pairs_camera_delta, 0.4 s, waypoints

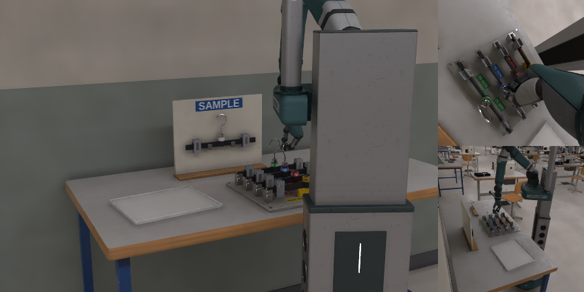R 232 -4 1903, -37 67 64, 51 72 -46, 0, tips 17 46 123, 21 55 125, 5 51 123. Base. Camera 593, -1 -97 -23

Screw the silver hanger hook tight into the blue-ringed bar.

position x=+1 y=-6 z=-1 rotation rx=+0.1 ry=+7.6 rz=+1.8 thumb thumb_x=+1 thumb_y=+0 thumb_z=+0 index index_x=-1 index_y=-5 index_z=-2 middle middle_x=+0 middle_y=-1 middle_z=-1 | base forward=+0 left=+0 turn_left=+0.0
